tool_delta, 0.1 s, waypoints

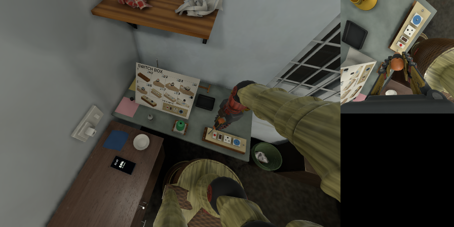R 260 638 263, 0 100 0, 26 0 -97, 30. Base. Camera 855, 0 89 45, 100 0 0

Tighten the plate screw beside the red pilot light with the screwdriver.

R500499501500500476491 B500500500
